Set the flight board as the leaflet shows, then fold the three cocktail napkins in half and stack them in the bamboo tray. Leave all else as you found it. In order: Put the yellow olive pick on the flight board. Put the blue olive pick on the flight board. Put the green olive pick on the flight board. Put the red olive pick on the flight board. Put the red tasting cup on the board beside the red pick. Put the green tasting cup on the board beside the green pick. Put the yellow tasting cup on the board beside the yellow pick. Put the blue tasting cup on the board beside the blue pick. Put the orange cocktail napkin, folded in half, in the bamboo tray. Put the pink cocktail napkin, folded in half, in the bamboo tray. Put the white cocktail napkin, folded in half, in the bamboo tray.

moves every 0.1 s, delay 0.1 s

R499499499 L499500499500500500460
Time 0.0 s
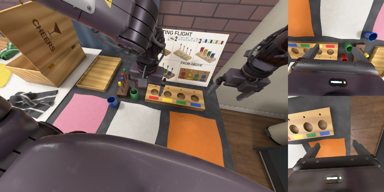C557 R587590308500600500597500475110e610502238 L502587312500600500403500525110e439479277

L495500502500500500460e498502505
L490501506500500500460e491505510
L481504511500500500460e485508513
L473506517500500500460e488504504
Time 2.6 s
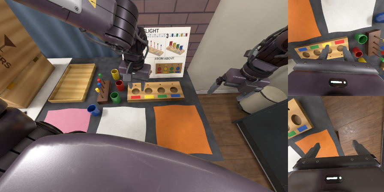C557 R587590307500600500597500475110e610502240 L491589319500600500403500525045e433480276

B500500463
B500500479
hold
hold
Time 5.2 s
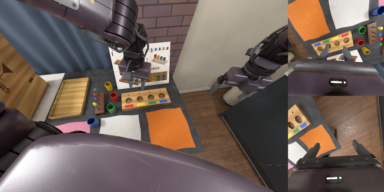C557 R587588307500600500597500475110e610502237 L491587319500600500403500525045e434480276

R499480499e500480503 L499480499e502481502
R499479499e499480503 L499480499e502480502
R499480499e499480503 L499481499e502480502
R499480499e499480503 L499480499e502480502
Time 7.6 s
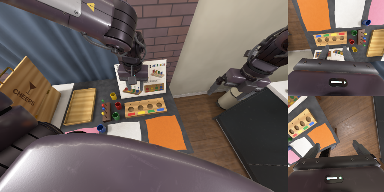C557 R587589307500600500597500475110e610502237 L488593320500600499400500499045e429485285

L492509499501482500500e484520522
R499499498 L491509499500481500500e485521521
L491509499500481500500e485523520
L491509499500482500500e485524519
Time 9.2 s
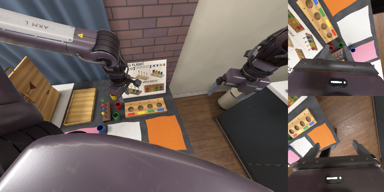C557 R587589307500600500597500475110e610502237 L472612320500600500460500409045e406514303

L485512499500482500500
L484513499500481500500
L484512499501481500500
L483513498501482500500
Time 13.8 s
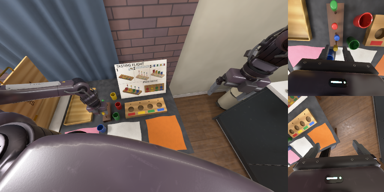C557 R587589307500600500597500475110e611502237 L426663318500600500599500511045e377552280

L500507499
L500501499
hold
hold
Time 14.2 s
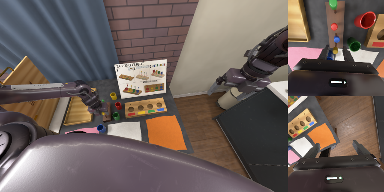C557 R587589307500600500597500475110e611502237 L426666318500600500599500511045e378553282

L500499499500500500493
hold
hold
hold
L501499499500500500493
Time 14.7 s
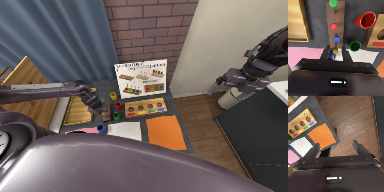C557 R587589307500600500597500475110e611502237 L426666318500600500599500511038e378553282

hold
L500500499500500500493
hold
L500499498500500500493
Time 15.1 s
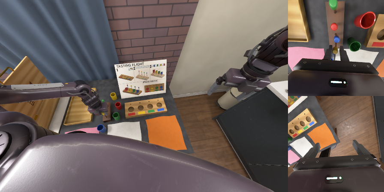C557 R587589307500600500597500475110e611502237 L426666318500600500599500511024e378553282

hold
L500499499501500500493
hold
hold
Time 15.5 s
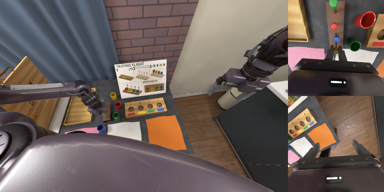C557 R587589307500600500597500475110e611502237 L426666318500600500599500511015e378553282

hold
L501494499500500500494
L501488499
L500481499
L500475499500500501500
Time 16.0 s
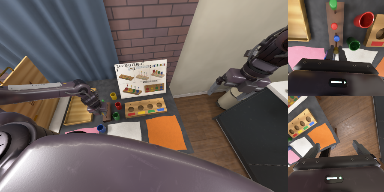C557 R587589307500600500597500475110e611502237 L426664318500600500599500511015e377552280

L502470499
L505469501
L512472504
L518477508
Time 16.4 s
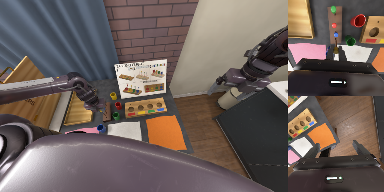C557 R587589307500600500597500475110e611502237 L427651319500600500599500511015e375551276

L522486510
L523494509
L526497510
L528498511
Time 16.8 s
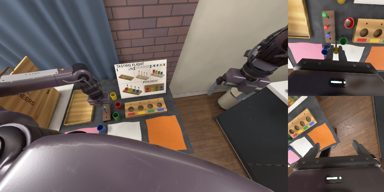C557 R587589307500600500597500475110e611502237 L436645323499600500599501511015e379550285

L530498511
L532498512e524496532
L531498513e526495529
L530499513e525497527
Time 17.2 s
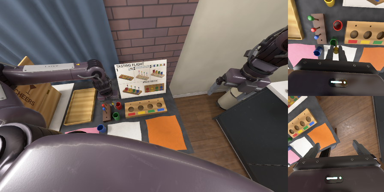C557 R587590307500600500597500475110e611502237 L449645328499600500599501511015e388549298

L529499513e527500525
L529499514e526500523
L529501514e528501522
L529502515e529502521
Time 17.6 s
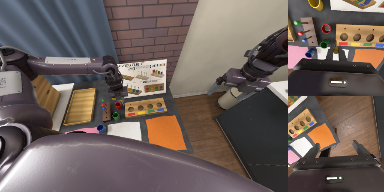C557 R587589307500600500597500475110e611502237 L462644335499600500599501511015e399548309

L530503516e530502520
L530504516e533504517
L528505515e531505515
L526506515e531504514
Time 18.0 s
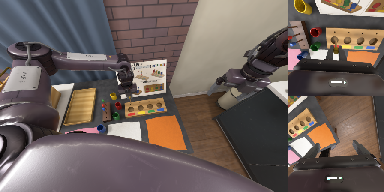C557 R587589307500600500597500475110e611502237 L476646342499600500599501511015e413549317

L523507513
L520508511
L515512509
L511515507
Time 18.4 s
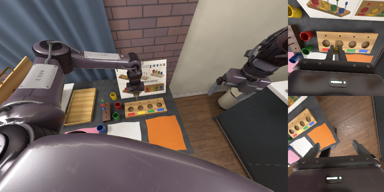C557 R587589307500600500597500475110e610502237 L486649348499600500599501511015e424551321

L507514504
L504512501
L501506500
hold
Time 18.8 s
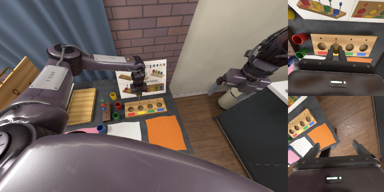C557 R587589307500600500597500475110e610502237 L490656350499600500599501511015e430555322

hold
hold
hold
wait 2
L498500499
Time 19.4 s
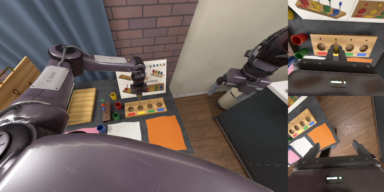C557 R587589307500600500597500475110e610502237 L490656350499600500599501511015e430555322

hold
L499499499
hold
hold
L499501499
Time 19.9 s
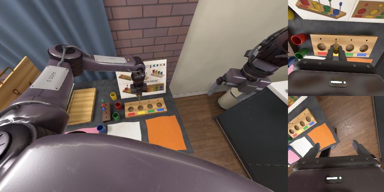C557 R587589307500600500597500475110e610502237 L490656351499600500599501511015e430555322

L499503499
L499505499
L499505499
L499504499
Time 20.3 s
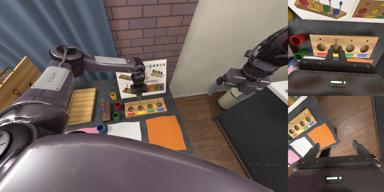C557 R587589307500600500597500475110e610502237 L490658351499600500599501511015e430556323

L500504499
L500505498
L499505498
L499505499
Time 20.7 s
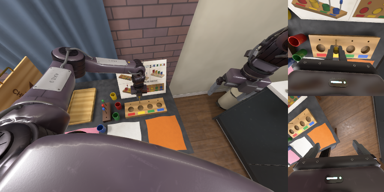C557 R587589307500600500597500475110e610502237 L490660350499600500599501511015e431557322

L499505499
L499505499
L499505499
L499505499
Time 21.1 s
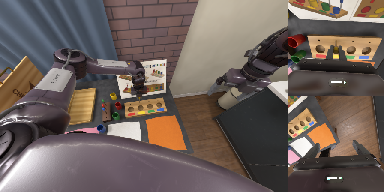C557 R587589307500600500597500475110e610502237 L490663351499600500599501511015e431558322

L499504499
L499504499
L499504499
L499503499
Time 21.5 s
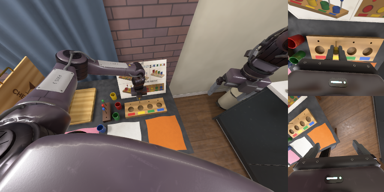C557 R587589307500600500597500475110e610502237 L490665350499600500599501511015e432559322

L500502499
L499503499
L499499499
hold
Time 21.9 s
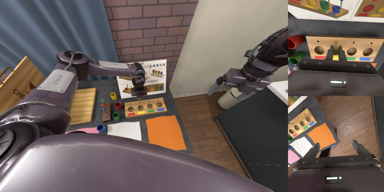C557 R587589307500600500597500475110e610502237 L490666351499600500599501511015e432560323

hold
hold
hold
hold
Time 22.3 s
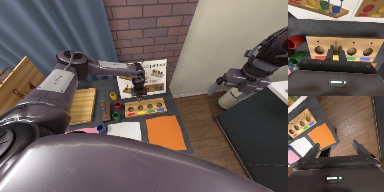C557 R587589307500600500597500475110e610502237 L490666350499600500599501511015e432560322

L499499499500500500530
hold
hold
hold
hold
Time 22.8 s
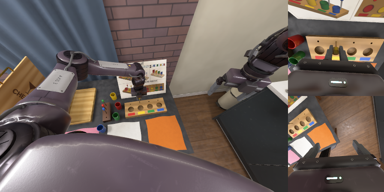C557 R587589307500600500597500475110e610502237 L490666351499600500599501511027e432560322

hold
hold
hold
hold
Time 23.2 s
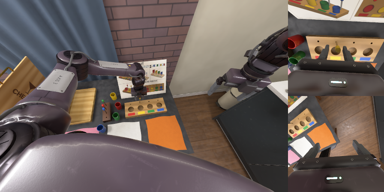C557 R587589307500600500597500475110e610502237 L490666351499600500599501511045e432560322

hold
hold
L499492499
L499482499500500499500
L500477499
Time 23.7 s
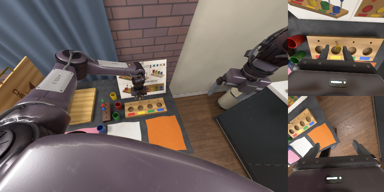C557 R587589307500600500597500475110e610502237 L490663351500600500599500511045e432559322

L500476498
L499483499
L499493499
hold
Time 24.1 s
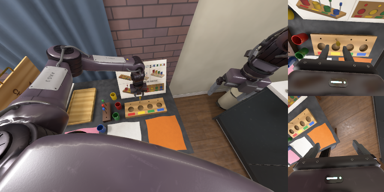C557 R587589307500600500597500475110e610502237 L490655351500600500599500511045e429555322

hold
L494498497
L487497494
L479495492
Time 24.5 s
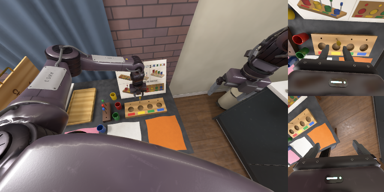C557 R587589307500600500597500475110e610502237 L488655350500600500599500511045e428555322

L473493489
L468493488500499500500
L466493488
L466494487
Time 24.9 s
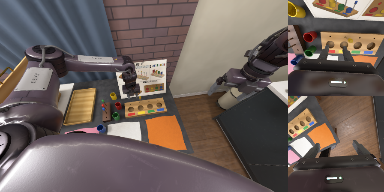C557 R587589307500600500597500475110e611502237 L476652346500600500599500512045e417553319

L467496487
L467497487
L467497487e475495483
L466498486e475495481
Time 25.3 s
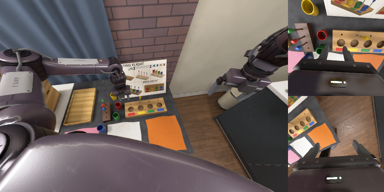C557 R587589307500600500597500475110e611502237 L462651340500600500599500512045e403552311

L465499486
L462501484
L461501484
L462501484
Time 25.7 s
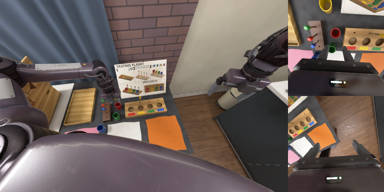C557 R587589307500600500597500475110e611502237 L446651334500600500599500512045e390550300

L463501485
L466502486
L471505488
L478510492
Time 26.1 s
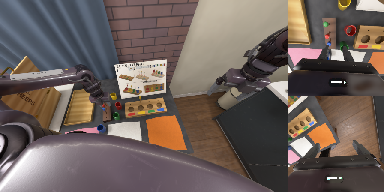C557 R587589307500600500597500475110e611502237 L430652329500600500599500512045e380551286

L484515495
L491522498
L496527499
L500523499
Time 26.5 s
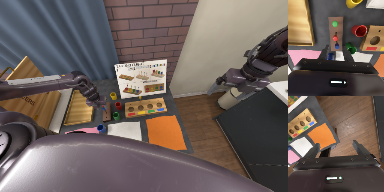C557 R587589307500600500597500475110e611502238 L424660327500600500599500512045e378552283

L501515499
L500506498
L501501498
hold
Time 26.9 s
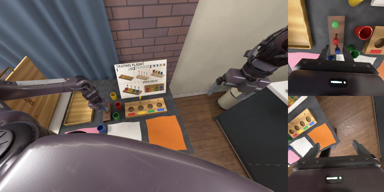C557 R587589307500600500597500475110e611502237 L424666327500600500599500512045e380554285

hold
hold
hold
L501499499
hold
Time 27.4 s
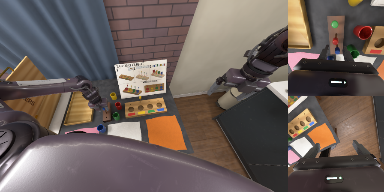C557 R587589307500600500597500475110e611502237 L424666327500600500599500512045e380554285

L501499499
L501499499
hold
hold
L500499499500500500493
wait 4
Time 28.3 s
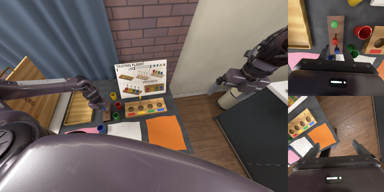C557 R587589307500600500597500475110e611502237 L424666327500600500599500512042e380554285

L501499499500500500493
hold
L500499499500500500493
hold
